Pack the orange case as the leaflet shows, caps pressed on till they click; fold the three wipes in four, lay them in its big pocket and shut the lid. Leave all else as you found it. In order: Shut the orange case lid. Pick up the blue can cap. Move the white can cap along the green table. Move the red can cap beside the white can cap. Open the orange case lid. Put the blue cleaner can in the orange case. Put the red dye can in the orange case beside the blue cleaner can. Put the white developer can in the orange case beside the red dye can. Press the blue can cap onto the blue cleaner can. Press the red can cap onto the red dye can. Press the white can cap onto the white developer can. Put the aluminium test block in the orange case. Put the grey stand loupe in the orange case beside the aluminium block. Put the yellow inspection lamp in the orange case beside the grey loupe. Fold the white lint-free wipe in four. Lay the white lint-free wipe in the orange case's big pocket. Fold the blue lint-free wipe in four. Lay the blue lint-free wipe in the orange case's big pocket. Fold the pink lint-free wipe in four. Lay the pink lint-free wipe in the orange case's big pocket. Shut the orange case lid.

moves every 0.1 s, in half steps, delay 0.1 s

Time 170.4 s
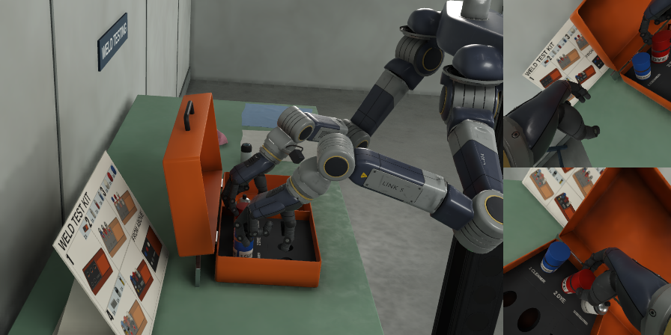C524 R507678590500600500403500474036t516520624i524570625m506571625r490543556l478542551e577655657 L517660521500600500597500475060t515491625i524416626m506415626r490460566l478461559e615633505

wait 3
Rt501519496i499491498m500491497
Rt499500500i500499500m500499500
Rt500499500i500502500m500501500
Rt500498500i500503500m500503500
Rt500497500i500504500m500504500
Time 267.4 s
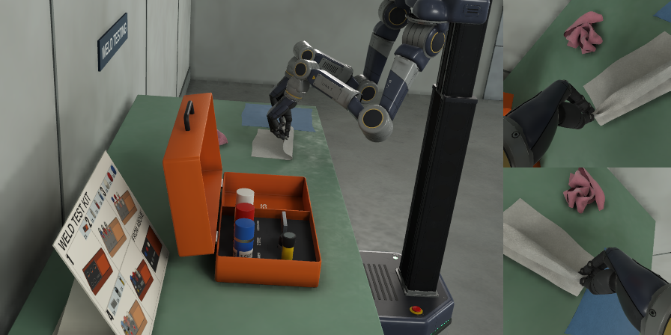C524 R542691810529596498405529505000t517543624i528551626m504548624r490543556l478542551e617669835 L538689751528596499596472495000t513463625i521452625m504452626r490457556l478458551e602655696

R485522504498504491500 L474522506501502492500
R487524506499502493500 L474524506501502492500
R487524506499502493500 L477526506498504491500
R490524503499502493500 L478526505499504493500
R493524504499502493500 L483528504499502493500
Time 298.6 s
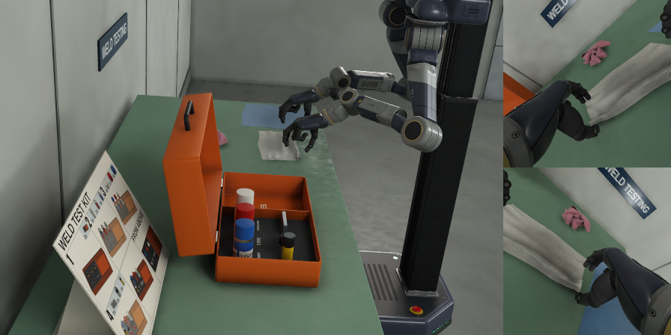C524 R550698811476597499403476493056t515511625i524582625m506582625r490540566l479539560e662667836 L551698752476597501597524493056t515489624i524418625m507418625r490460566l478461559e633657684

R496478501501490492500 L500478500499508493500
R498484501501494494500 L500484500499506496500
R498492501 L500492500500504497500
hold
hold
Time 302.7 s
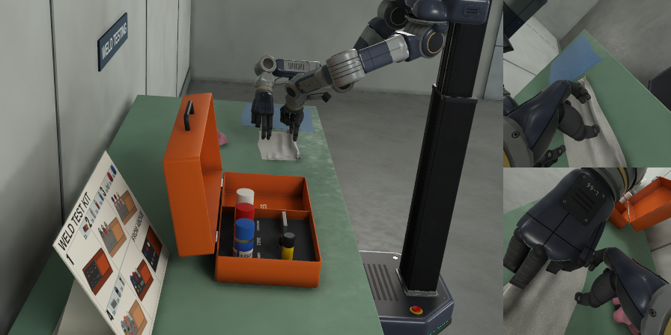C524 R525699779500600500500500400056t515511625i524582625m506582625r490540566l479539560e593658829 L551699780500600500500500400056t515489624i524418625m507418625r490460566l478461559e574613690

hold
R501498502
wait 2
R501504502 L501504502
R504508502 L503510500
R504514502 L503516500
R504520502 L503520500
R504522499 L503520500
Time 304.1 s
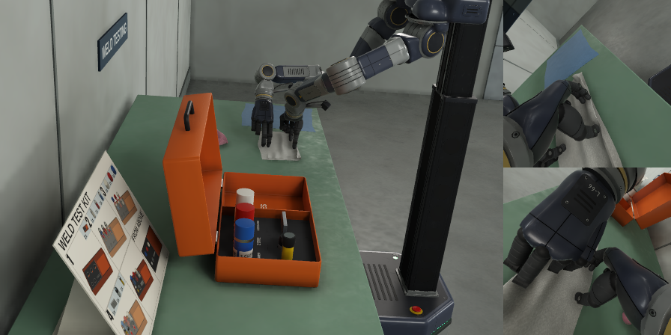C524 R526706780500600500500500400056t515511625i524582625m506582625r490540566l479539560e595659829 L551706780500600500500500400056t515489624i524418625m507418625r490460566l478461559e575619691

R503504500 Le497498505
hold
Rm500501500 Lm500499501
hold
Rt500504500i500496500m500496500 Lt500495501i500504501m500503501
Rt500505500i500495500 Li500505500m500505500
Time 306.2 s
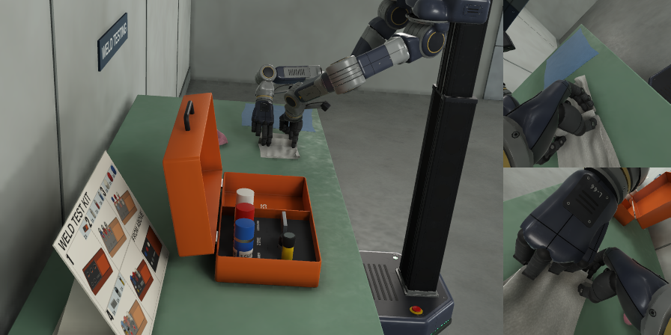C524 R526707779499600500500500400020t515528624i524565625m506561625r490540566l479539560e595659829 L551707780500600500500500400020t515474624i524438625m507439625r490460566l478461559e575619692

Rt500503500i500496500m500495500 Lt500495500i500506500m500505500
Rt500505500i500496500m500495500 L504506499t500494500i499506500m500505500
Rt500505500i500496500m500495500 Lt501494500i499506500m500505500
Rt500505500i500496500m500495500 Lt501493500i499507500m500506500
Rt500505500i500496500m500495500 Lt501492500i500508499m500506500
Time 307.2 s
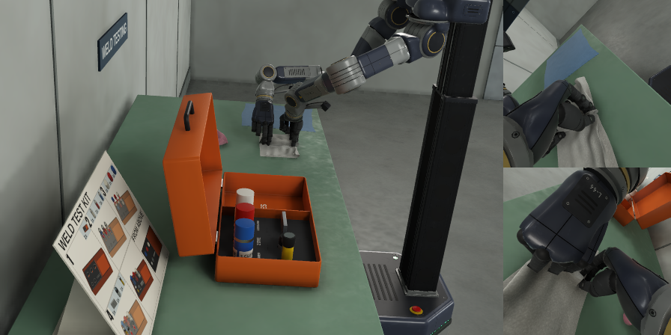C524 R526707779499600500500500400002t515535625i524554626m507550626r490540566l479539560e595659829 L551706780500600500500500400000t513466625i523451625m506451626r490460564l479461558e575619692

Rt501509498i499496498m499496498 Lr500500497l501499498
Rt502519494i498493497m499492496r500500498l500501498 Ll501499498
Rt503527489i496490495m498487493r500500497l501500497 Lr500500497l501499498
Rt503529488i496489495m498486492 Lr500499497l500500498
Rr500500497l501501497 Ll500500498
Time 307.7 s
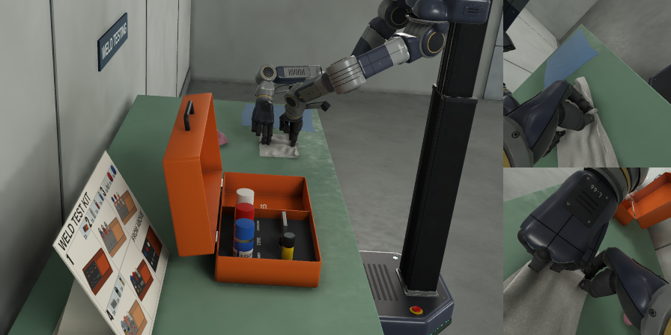C524 R526707779499600500500500400000t516537625i524550625m507550626r490540564l479539558e595659829 L551707780500600500500500400000t513465625i519450625m507451626r490460561l479460555e575619692

Rr500500497l501500497 Lr500499497l500500498
Rt503527488 Ll500499498
Rr500500497l500500498 Lr500499498
Rl500500498
Rr500501497l500500498 Lr500499499l500499499
R500502503l500501498 Lr500499499
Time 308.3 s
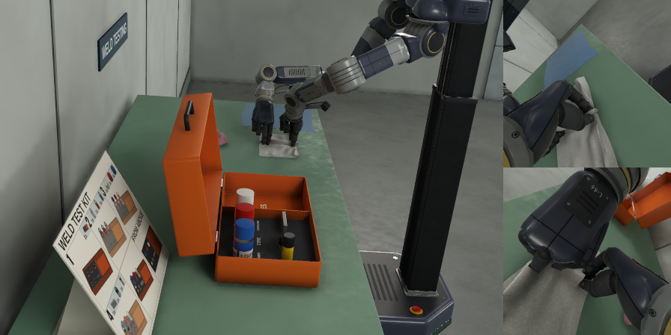C524 R526707779500600500500500400000t515537625i522551625m506550626r490540559l479540553e595659829 L551707780499600500500500400000t513465625i519450625m507451626r490458556l478459551e575619692

R500496503 L503498500
R500488503r499501499 L503490500
R500476500l500501499 L504478502
R501466502r499501499 L506468501
R503462500r500501499l500501499 L506464501
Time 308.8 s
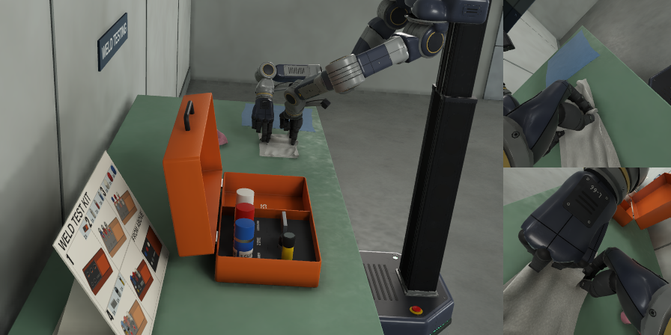C524 R526703780500600500500500400000t515537625i522551625m506550626r490541557l478541551e595659829 L551703780500600500500500400000t513465625i519450625m507451626r490458556l478458551e575617691

R503462500r500502499 L503464500
R500464500 L503464500e495474497
R498466501 L503466500
R501468502 L503470500
R501470502 L504472502
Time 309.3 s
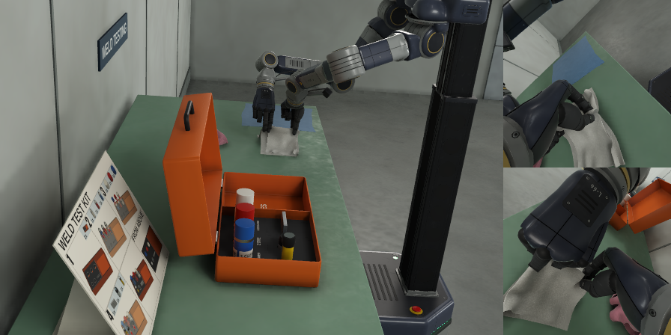C524 R526694780500600500500500400000t515537625i522551625m506550626r490543556l478542551e593659829 L551694780500600500500500400000t513465625i519450625m507451626r490458556l478458551e574610689

R501476502 L504478502
R500484500 L503486500
R500492500 L503492500
hold
hold
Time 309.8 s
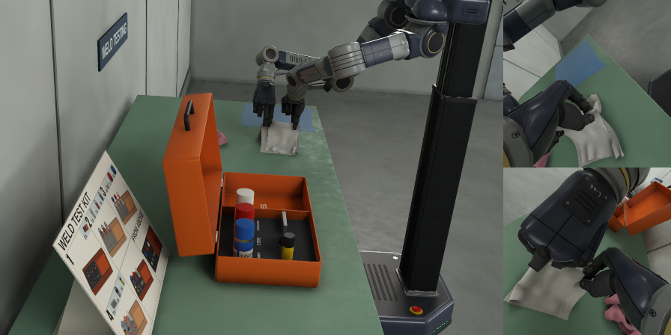C524 R526690780500600500500500400000t515537625i522551625m506550626r490543556l478542551e592658829 L551690780500600500500500400000t513465625i519450625m507451626r490458556l478458551e574608688

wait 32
R501488502 L501490502
R501474502 L501476502
R498462501 L501464502e499476496
R497456500 L500458500e499472496
R497452500 L498454501e499474498
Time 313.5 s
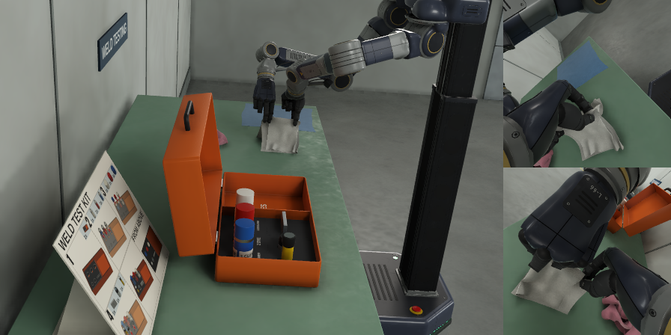C524 R526685780500600500500500400000t515537625i522551625m506550626r490543556l478542551e591657829 L551685780500600500500500400000t513465625i519450625m507451626r490458556l478458551e574605688

R497452500 L498452501e500476497
R496452501 L497452500e502478496
R496452501 L497452500e502478496
R496452501e485486497 L497454500e502476499
R496452501e476480496 L496454501
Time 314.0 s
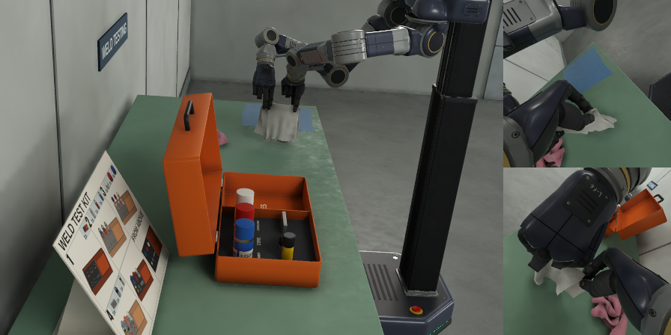C524 R524673780500600500500500400000t515537625i522551625m506550626r490543556l478542551e586653828 L549672780500600500500500400000t513465625i519450625m507451626r490458556l478458551e574597686

R493450501 L496454501
R493454501 L497454503
R496458501499500498500 L497458503
R496462501 L497464500
R498472501 L498474501
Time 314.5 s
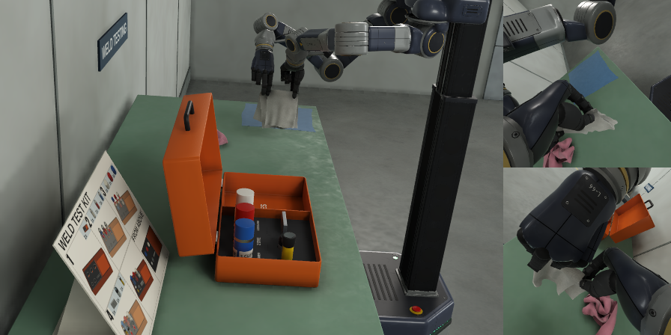C524 R522659780500600500500500400000t515537625i522551625m506550626r490543556l478542551e580646827 L547659780500600500500500400000t513465625i519450625m507451626r490458556l478458551e575590685

R498480501 L500482503
L501490502e498492504
hold
R503498500
hold
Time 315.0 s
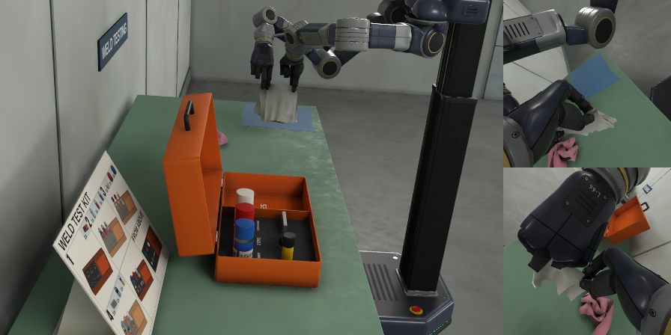C524 R522656780500600500500500400000t515537625i522551625m506550626r490543556l478542551e579645827 L547656780500600500500500400000t513465625i519450625m507451626r490458556l478458551e575589686

hold
hold
hold
hold
hold
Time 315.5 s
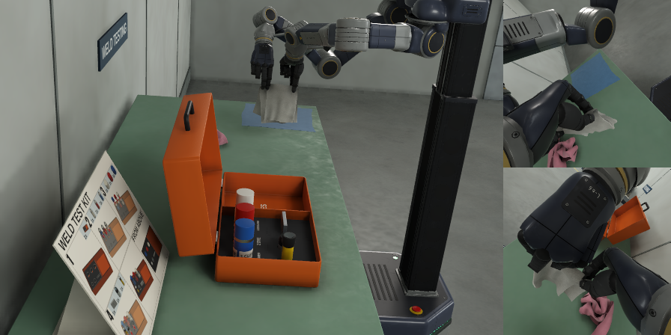C524 R522656780500600500500500400000t515537625i522551625m506550626r490543556l478542551e579645827 L547656780500600500500500400000t513465625i519450625m507451626r490458556l478458551e575589686

hold
hold
hold
hold
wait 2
B501504500
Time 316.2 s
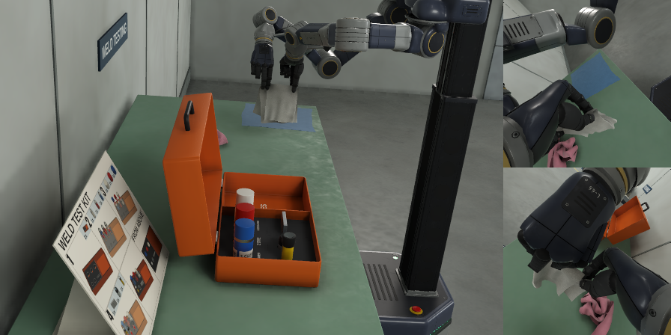C524 R522656780500600500500500400000t515537625i522551625m506550626r490543556l478542551e579645827 L547656780500600500500500400000t513465625i519450625m507451626r490458556l478458551e575589686

B502512500
B502521500
B503530500
B505539499
B506546499
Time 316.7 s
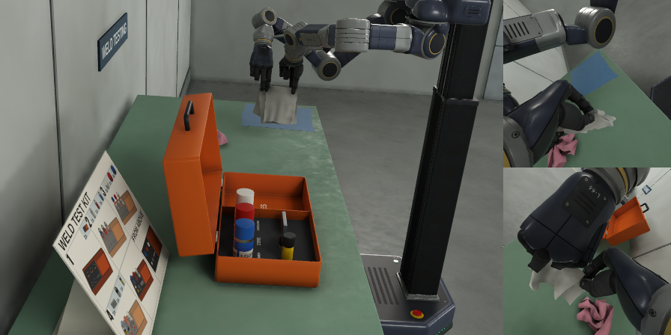C524 R521656772500600499500499400000t515537625i522551625m506550626r490543556l478542551e578645819 L546656773500600499500499400000t513465625i519450625m507451626r490458556l478458551e574589677

B507552500
B507556500
B508560499
B508563499
B508564499
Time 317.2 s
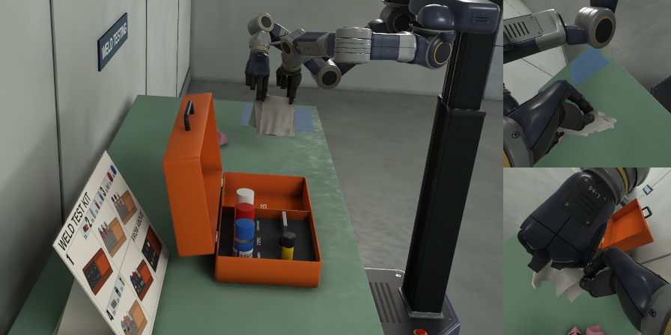C524 R517656743500600500500500400000t515537625i522551625m506550626r490543556l478542551e574645790 L542656744500600500500500400000t513465625i519450625m507451626r490458556l478458551e570589648

B508564500
B508563500
B508560499
B507555499
B506550500
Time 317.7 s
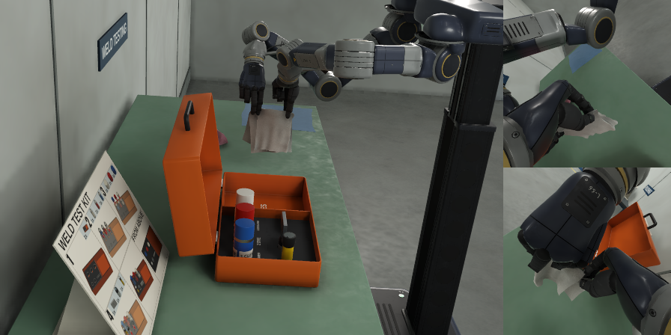C524 R513656708500600500500500400000t515537625i522551625m506550626r490543556l478542551e570645755 L538656708500600500499500400000t513465625i519450625m507451626r490458556l478458551e565589614

B505544500
B505536499
B504528499
B503519500
B501510500
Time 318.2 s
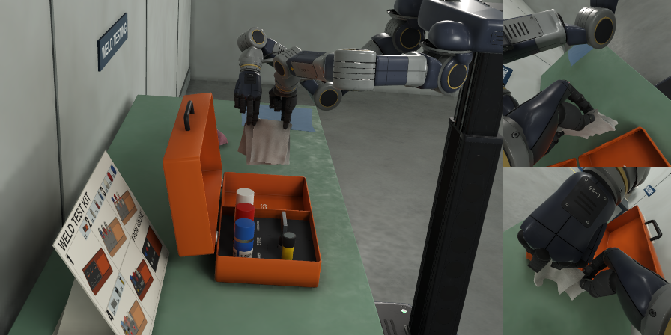C524 R510656686500600500499500400000t515537625i522551625m506550626r490543556l478542551e567645733 L535656686500600500499500400000t513465625i519450625m507451626r490458556l478458551e562589592

L504498505
hold
R503498503
hold
hold
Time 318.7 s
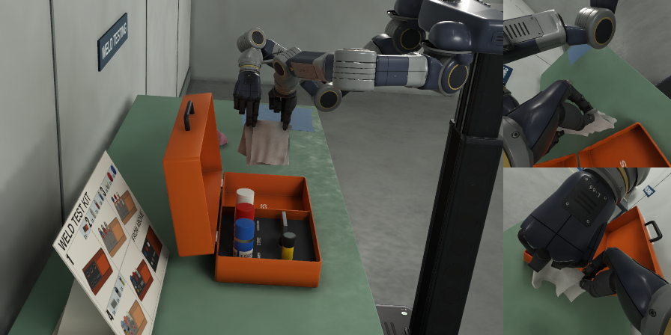C524 R510656684500600500499500400000t515537625i522551625m506550626r490543556l478542551e567645731 L535656685500600500499500400000t513465625i519450625m507451626r490458556l478458551e562589589

hold
hold
hold
hold
hold
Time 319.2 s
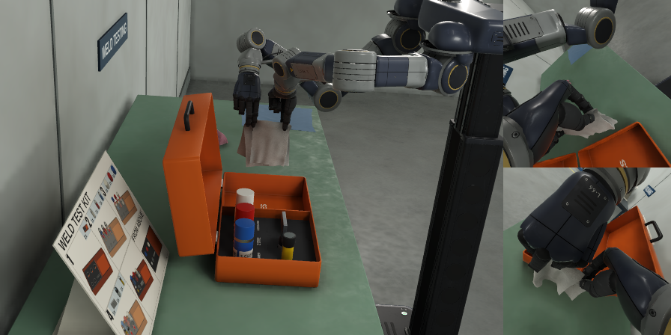C524 R509656684500600500499500400000t515537625i522551625m506550626r490543556l478542551e567645731 L534656684500600500499500400000t513465625i519450625m507451626r490458556l478458551e562589589

hold
hold
hold
hold
hold
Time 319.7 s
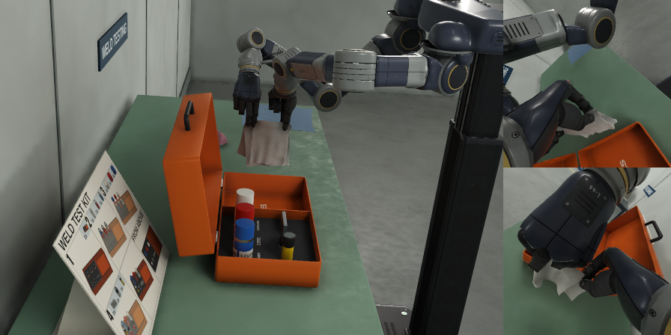C524 R509656684500600500499500400000t515537625i522551625m506550626r490543556l478542551e567645731 L534656684500600500499500400000t513465625i519450625m507451626r490458556l478458551e562589589

hold
hold
R505508496 L505508496
R509518492 L509518492
R511528488 L511528488
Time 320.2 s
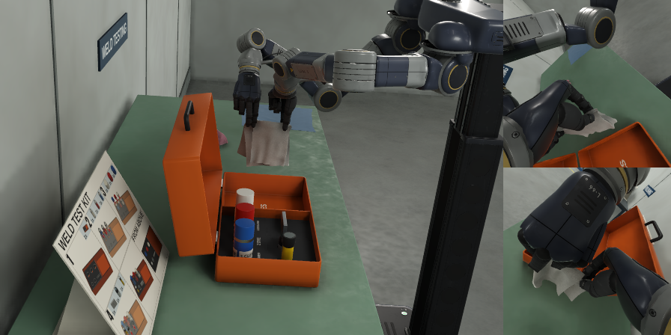C524 R510657683500600500499500400000t515537625i522551625m506550626r490543556l478542551e567646731 L535657684500600500499500400000t513465625i519450625m507451626r490458556l478458551e562589589

R510532484 L512532483
R511532478 L512532477500498500500
R510528471 L511528473e515514480
R507522465 L509522467e518512477
R505516462 L506516461e522514474
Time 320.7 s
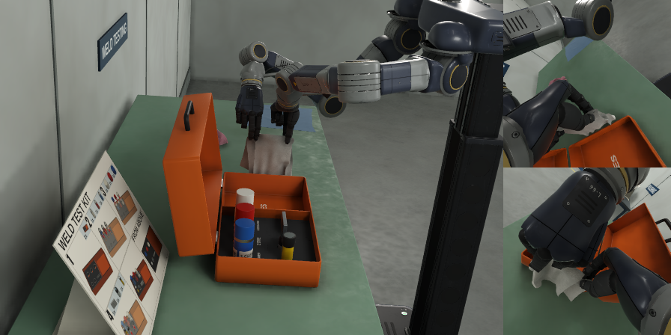C524 R512665678500600500499500400000t515537625i522551625m506550626r490543556l478542551e571649729 L537665679500600500500500400000t513465625i519450625m507451626r490458556l478458551e565594585

R504510461 L505512459e524514472
R501508460 L502510459e524512475
R501508460 L502508459e522508476
R502512462 L504512461
R502514462 L503516463
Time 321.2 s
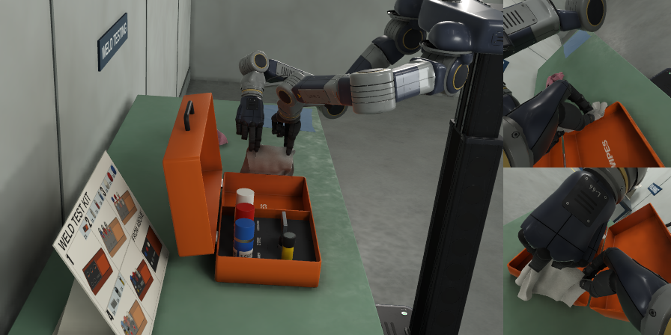C524 R512669667500600500499500400000t515537625i522551625m506550626r490543556l478542551e571649725 L537669667500600500500500400000t513465625i519450625m507451626r490458556l478458551e572596577

R502518465 L502520465
R502522467 L503522466
R501524470 L502524467
R501526470 L503528469e517516489
R501526470 L503528469e517512489
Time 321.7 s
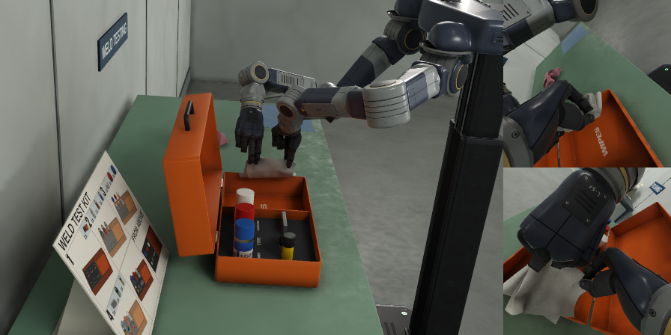C524 R513675657501600500499500400000t515537625i522551625m506550626r490543556l478542551e571648720 L537674657500600500500500400000t513465625i519450625m507451626r490458556l478458551e579602572

R501528470 L503528472
R501528473 L503530472
R502530475 L502532475
R502532477 L504532476
R501534479 L502534477
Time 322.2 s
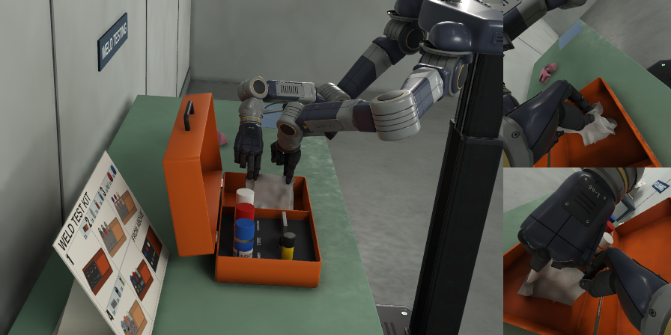C524 R512683648500600500499500400000t515537625i522551625m506550626r490543556l478542551e572646716 L537683649500600500500500400000t513465625i519450625m507451626r490458556l478458551e583607569

R502534480 L503536479e507518499
R502534480 L503536479
R502534480 L502536480
R502534480 L502536480
R500534482 L502536480
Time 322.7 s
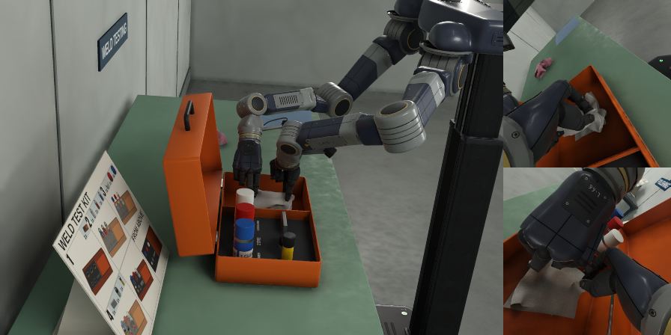C524 R512693642501600500499500400000t515537625i522551625m506550626r490543556l478542551e572645712 L537693643500600500500500400000t513465625i519450625m507451626r490458556l478458551e587613568

R502532483 L503532482
R501526486 L503526485
R502518490 L502520490
R502512496 L503514495
R502506499 L503506497
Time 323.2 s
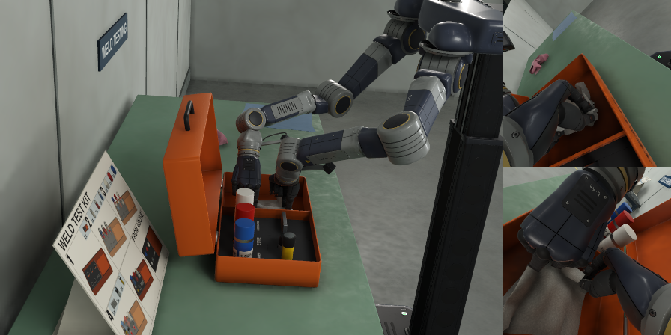C524 R512701637500600500499500400000t515538625i522551625m506550626r490543556l478542551e571642708 L537701638500600500500500400000t513465625i519450625m507451626r490458556l478458551e589619569

hold
hold
hold
R502482506 L503484503e496488498
R502464509 L502466506e493474495
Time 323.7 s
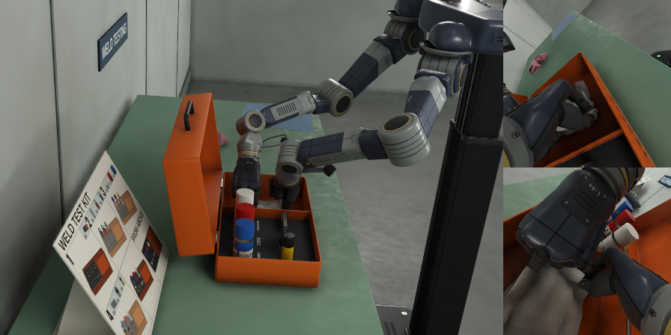C524 R512702636500600500499500400000t515538625i522551625m506550626r490543556l478542551e571641708 L538702637500600500500500400000t513465625i519450625m507451626r490458556l478458551e590619569

R502448512 L502450509e495470494
R503436513 L503438513e496466493
R503432516 L503432516e496462493
R501432517 L503432516e493460495
R501432520 L503434519e489460499
